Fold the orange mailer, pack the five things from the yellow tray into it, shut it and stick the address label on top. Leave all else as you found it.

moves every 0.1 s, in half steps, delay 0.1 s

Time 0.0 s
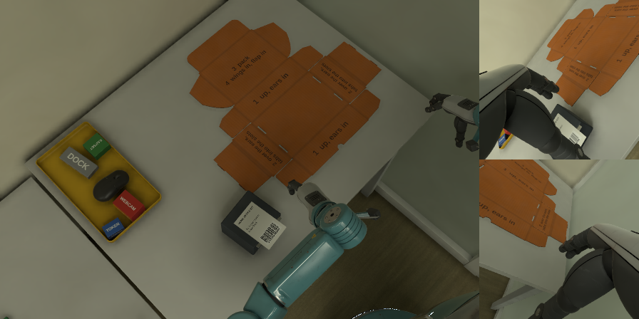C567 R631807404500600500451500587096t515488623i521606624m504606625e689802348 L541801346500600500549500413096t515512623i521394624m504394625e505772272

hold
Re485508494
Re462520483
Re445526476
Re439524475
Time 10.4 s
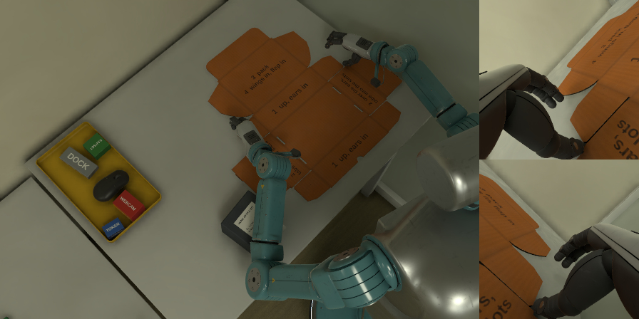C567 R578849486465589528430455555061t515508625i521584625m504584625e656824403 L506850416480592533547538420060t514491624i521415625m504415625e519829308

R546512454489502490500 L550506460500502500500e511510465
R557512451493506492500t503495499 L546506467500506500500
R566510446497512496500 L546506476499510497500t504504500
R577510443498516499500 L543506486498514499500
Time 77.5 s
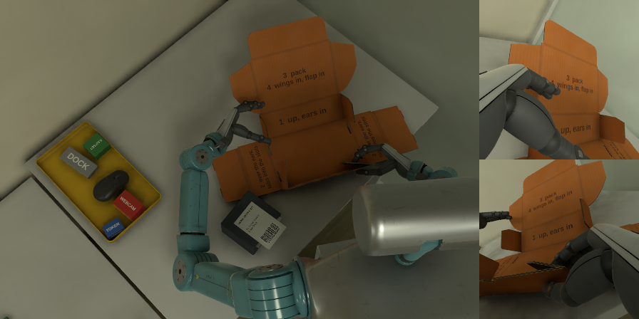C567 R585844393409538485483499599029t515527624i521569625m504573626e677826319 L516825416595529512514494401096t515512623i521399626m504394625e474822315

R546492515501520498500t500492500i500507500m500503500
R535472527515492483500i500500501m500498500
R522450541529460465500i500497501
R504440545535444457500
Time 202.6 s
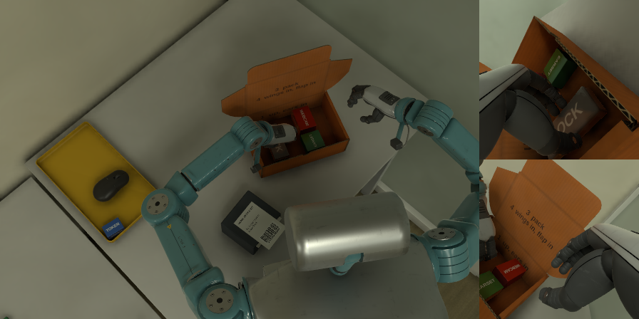C567 R578809416470594518442468575034t516523624i521571626m504572625e658815363 L528850414492596526405501468039t516485624i521430625m504432624e456809348

L498504499t500496500i500502500
L498504499t500501500i500499500m500499500
L498500499t500501500i500499500
L498472499t500502500i500498500m500497500
L499436502500498500500t500502500i500498500m500497500
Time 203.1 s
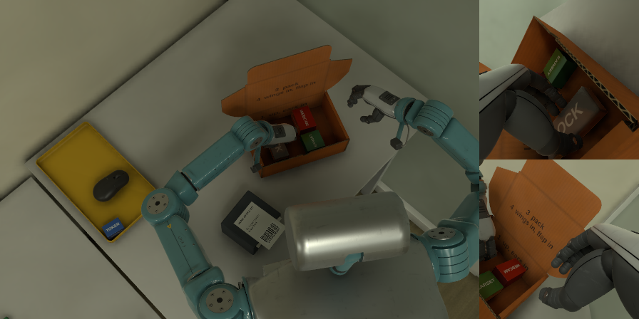C567 R578809416470594518442468575034t516523624i521571626m504572625e658815363 L527850414492597525405500468042t516486625i521428625m504431624e456808348

L502406510501490498500t500504500i500492500m500491501
L496398512500482496500t500509500i500487500m500486501e497446514
L454426494498470495500t500513500i500483500m500482501e460462486
L403464475499460493500t500516500i500483500m500481501e422488451
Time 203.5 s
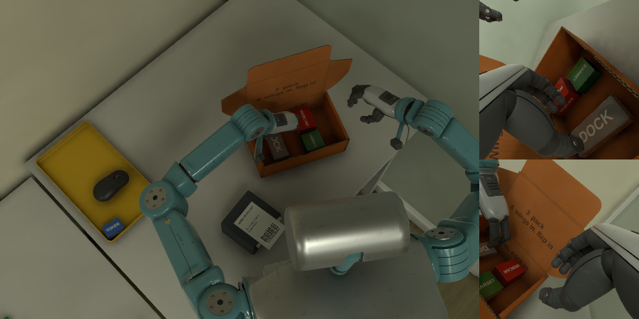C567 R578809416470594518442468575034t516523624i521571626m504572625e658815363 L527831415492597524409502459059t515493625i521418626m504419625e453799349

L375492463498456490500t500515499i500484500m500482500e407504427
L373502459497456492500t500509499i500490500
L375506458496456494500t500503500i500495500
L375508458497456492500
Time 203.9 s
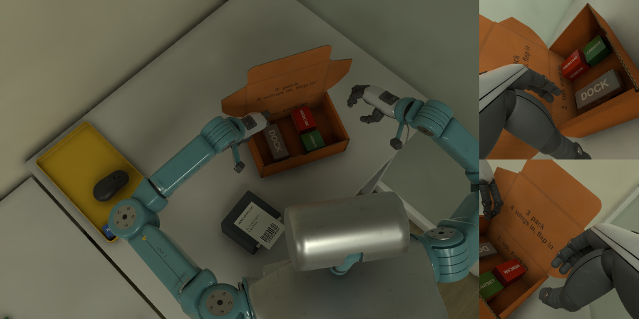C567 R578809416470594518442468575034t516523624i521571626m504572625e658815363 L500829407490597520427507432095t515509624i521399626m504399625e434800332

L374510460497454492500
L374508460496452494500
L375508463495452493500e455482409
L373508462496450491500e463476411
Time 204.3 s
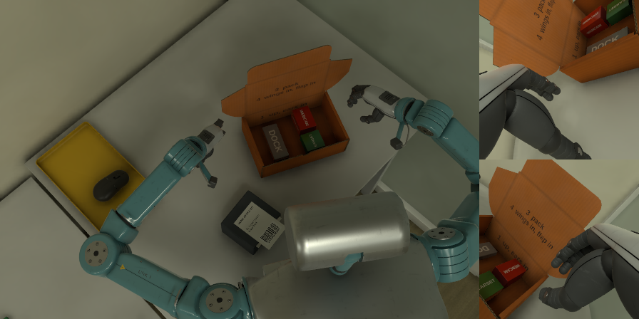C567 R578809416470594518442468575034t516523624i521571626m504572625e658815363 L473831398490598515455509411095t515508624i521398626m504399625e422798312

L373508464496446491500
L374506465496444494500
L373506466495440493500
L371504467496436491500
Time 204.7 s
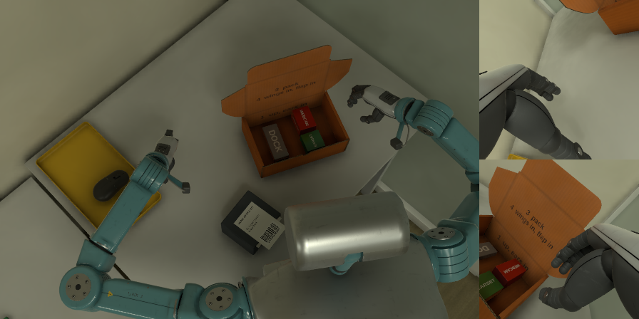C567 R578809416470594518442468575034t516523624i521571626m504572625e658815363 L446832390492599508494508400095t515508624i521398626m504398625e417794295

L369504471496432491500
L371504474496428491500
L388512481496430491500
L413518486496438491500
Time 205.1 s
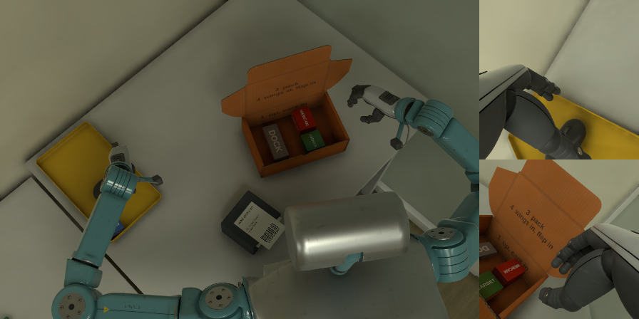C567 R578809416470594518442468575034t516523624i521571626m504572625e658815363 L419833384497600502544503410095t515508624i521398626m504398625e416792289

L451514495498462495500
L483506498
L500500500499498502500
L502500501
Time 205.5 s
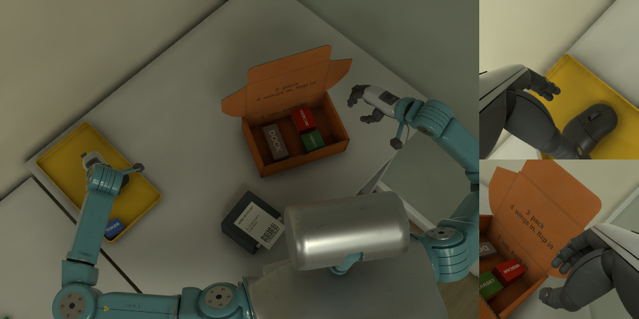C567 R578809416470594518442468575034t516523624i521571626m504572625e658815363 L410835382500600500564500423095t515508624i521398626m504398625e416792290

hold
hold
hold
L500526500t500493500i500503500m500506500
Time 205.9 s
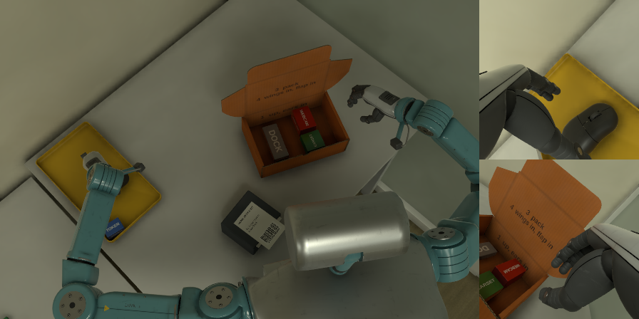C567 R578809416470594518442468575034t516523624i521571626m504572625e658815363 L410835382500600500564500423095t515508624i521398626m504398625e416793291

L499550502t500488500i500509500m500512500
L499554502t500488500i500510499m500512500e501504503
L499546502t500489500i500509499m500512500
L500540500t500487500i500510500m500512500
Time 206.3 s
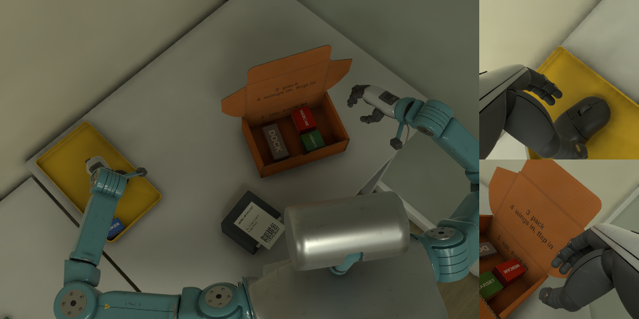C567 R578809416470594518442468575034t516523624i521571626m504572625e658815363 L410845383500600500564500423069t516495624i521410625m504412625e417794291

L500540500t500494500i500512500m500510500
L500526500t500496500i500506500m500505500
Lt499502500i500505500m500499500
Lt499497500i500501500m500501500
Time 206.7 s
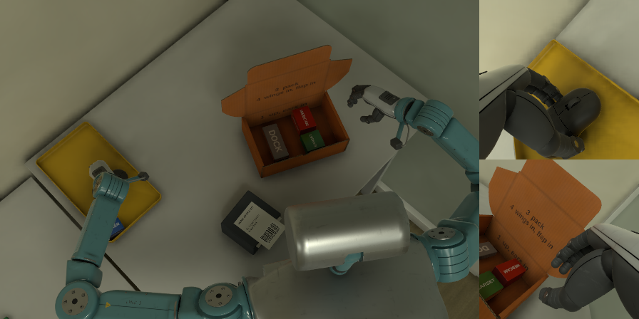C567 R578809416470594518442468575034t516523624i521571626m504572625e658815363 L410851383500600500564500423056t516490625i521419625m504419625e417795291

Lt500493500i500503500m500502500
Lt501488499i500505499m500504499
hold
Lt500489499i500506499m500505499
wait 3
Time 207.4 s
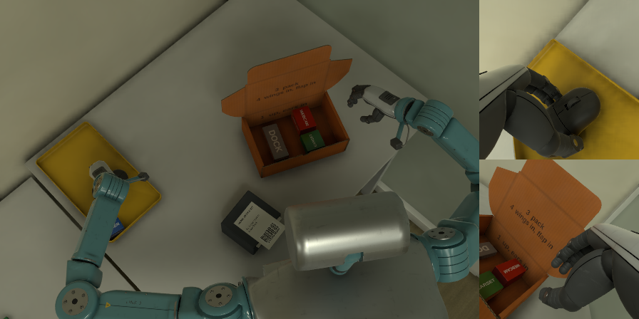C567 R578809416470594518442468575034t516523624i521571626m504572625e658815363 L410851383500600500564500423053t515488624i521420625m504419625e417795291

hold
hold
L497498501
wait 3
L505470498500502500500
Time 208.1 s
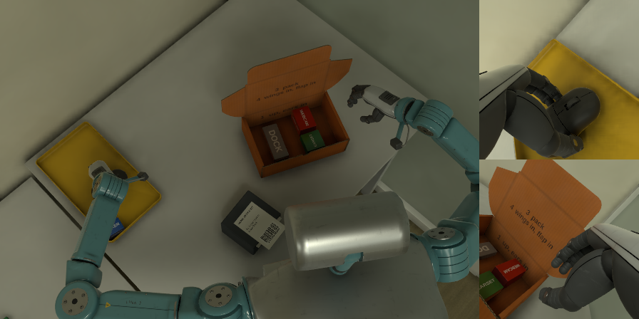C567 R578809416470594518442468575034t516523624i521571626m504572625e658815363 L409851383500600500564500423053t515488624i521420625m504419625e417795291

L515440497502510501500
L553432498504536500500
L592442500504558500500
L614450509504564500500
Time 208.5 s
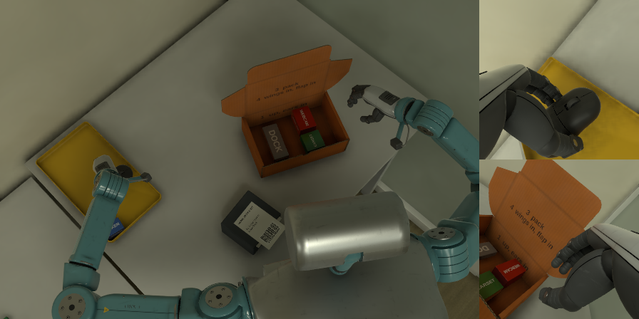C567 R578809416470594518442468575034t516523624i521571626m504572625e658815363 L420838382500600502544502410053t515488624i521420625m504419625e416792287

L621456518504562500500
L626462527503558499500t501489499
L626464531503554499500
L626468535503550499500e511510571
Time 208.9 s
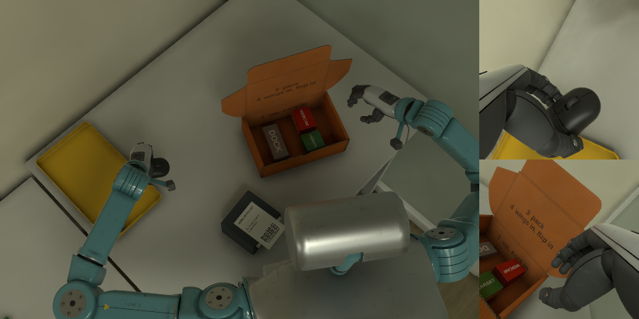C567 R578809416471594518442468575034t516523624i521571626m504572625e658815363 L447830388501600505503505400053t515488624i521420625m504419625e417793295

L624472539503548499500e520514584
L624476544502546501500e527516595
L623482545500544500500e538514601
L624484548499542502500e546510603
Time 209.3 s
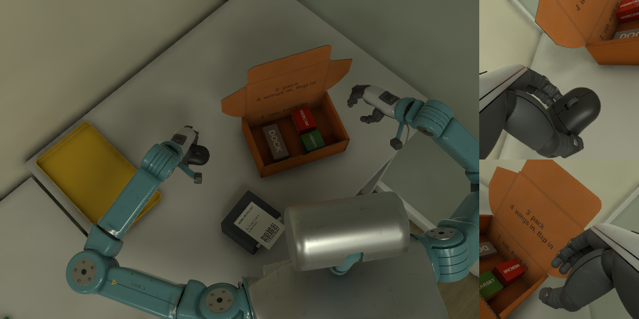C567 R578809416471594518442468575034t516523624i521571626m504572625e658815363 L473825397502600505469505405053t516488624i521420625m504419625e423796315

L624488548500544500500e557506604
L623498550499546502500e566506599
L622504552499546502500e576504593
L621514549499550502500
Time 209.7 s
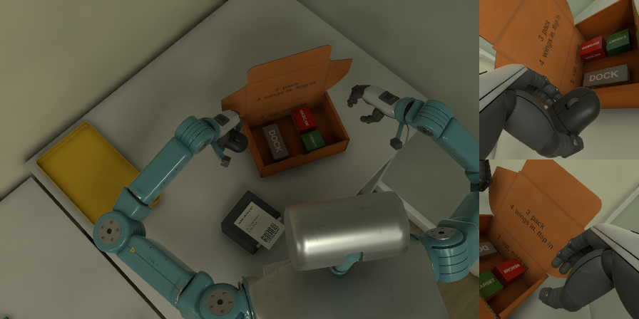C567 R578809416471594518442468575034t516523624i521571626m504572625e658815363 L500824407502600503439504421053t516488624i521420625m504419625e437797337

L618528545499556502500
L608548535498562504500
L591564524498564504500
L559572512499548502500
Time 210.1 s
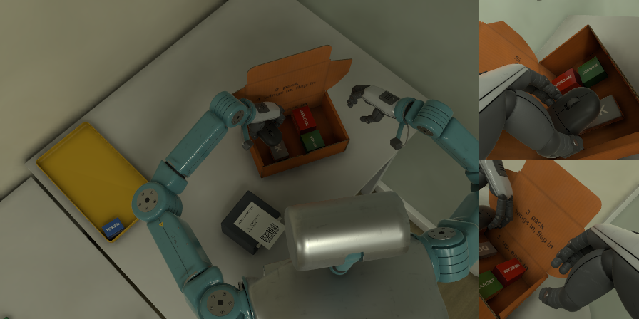C567 R578809416471594518442468575034t516523624i521571626m504572625e658815363 L523833415500600500411500455053t516488624i521420625m504419625e457800351

L528570503502530501500
L507558499502514501500
L501544498
L500524500
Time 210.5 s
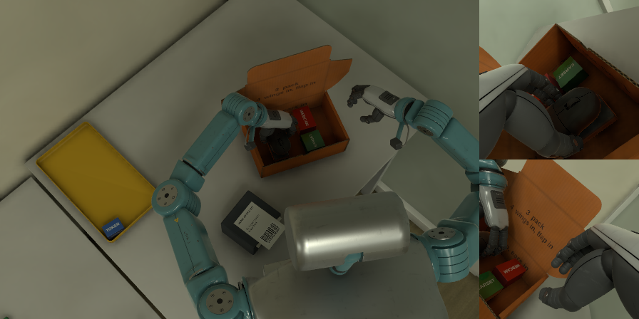C567 R578809416470594518442468575034t516523624i521571626m504572625e658815363 L526846415500600500405500468053t516488624i521420625m504419625e463806352

hold
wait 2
L498504499t501494500i500503500m500503500
Lt499500500i500500501m500501500
Lt500501500i500499500m500499500
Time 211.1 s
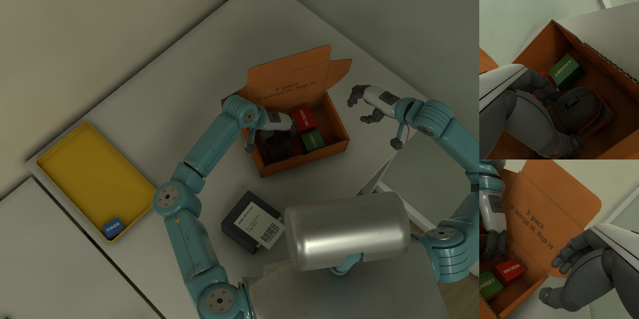C567 R578809416470594518442468575034t516523624i521571626m504572625e658815363 L527847415500600500405500468054t516488624i521420625m504419625e463807352

Lt500502500i500499500m500498500
Lt500502500i500498500m500498500
Lt500503500i500497500m500497500
Lt500508500i500491500m500492500
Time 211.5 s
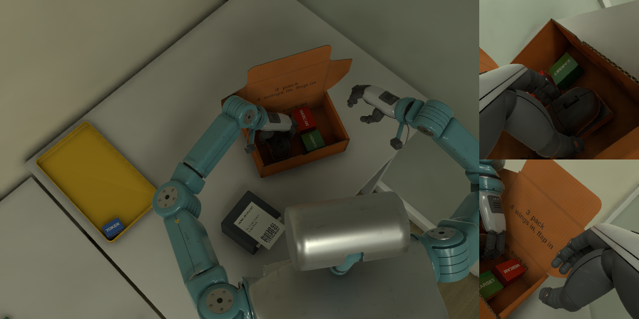C567 R578809416470594518442468575034t516523624i521571626m504572625e658815363 L526847415500600500405500468058t516491624i521418625m504417625e463807352

Li500491500m500492500
hold
hold
hold
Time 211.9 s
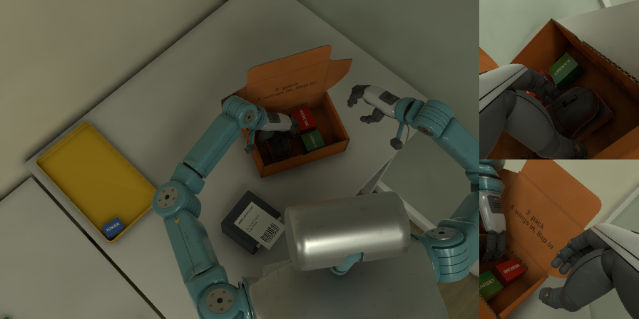C567 R578809416470594518442468575034t516523624i521571626m504572625e658815363 L526847415500600500405500468075t516498624i521408625m504408625e463807352

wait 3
L500480500
L500444500
L487416495498490504500e481450506
L464410483495472511500
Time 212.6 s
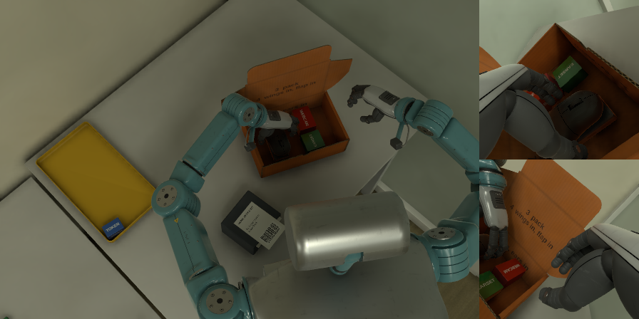C567 R578809416470594518442468575034t516523624i521571626m504572625e658815363 L526840415500600500406500467075t516498624i521408625m504408625e461802353

L434426466494452515500
L406454451495438513500
L390478443497432510500
L385490439501434507500
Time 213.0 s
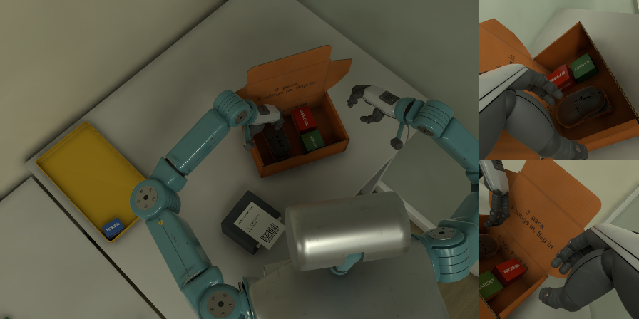C567 R578809416470594518442468575034t516523624i521571626m504572625e658815363 L510826407491599495425490435075t516498624i521408625m504408625e444794344

L386496437502436505500
L386500437501438503500e422490411
L384504436501440503500e431488406
L384506436501442503500e441490400
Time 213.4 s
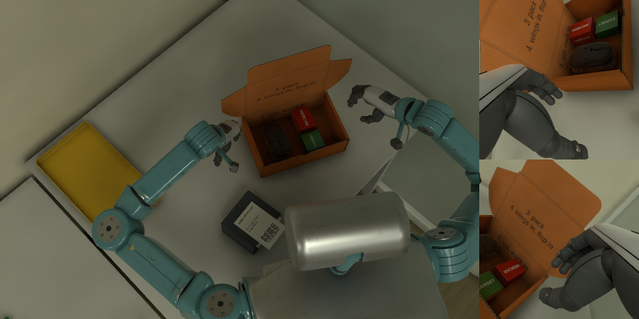C567 R578809416470594518442468575034t516523624i521571626m504572625e658815363 L485826393491599493463490408075t516498624i521408625m504408625e427793324

L384506436502444501500e450490396
L386506437504446502500e458486393
L384508436504448502500
L384508436504450500500
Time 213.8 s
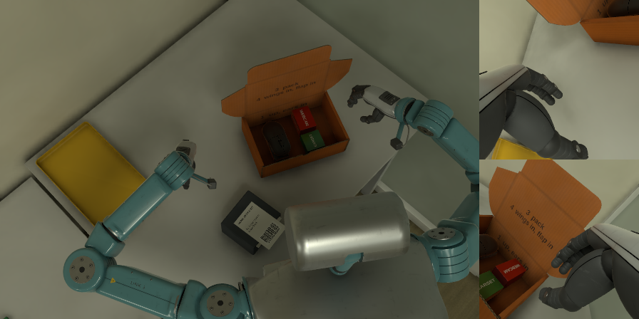C567 R578809416470594518442468575034t516523624i521571626m504572625e658815363 L460827380493599492504492400075t516498624i521408625m504408625e417790301

L385508434504454500500
L385508434504456500500
L385510434505460498500
L385512434508464497500
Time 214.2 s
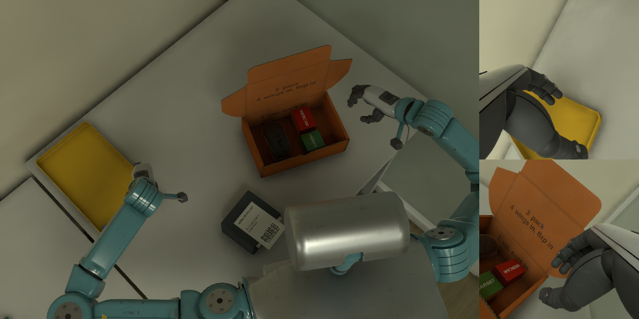C567 R578809416470594518442468575034t516523624i521571626m504572625e658815363 L436829366496600494537496407075t516498624i521408625m504408625e416784276

L394518439508470497500
L412528448506478496500
L441528465506488496500
L472514484
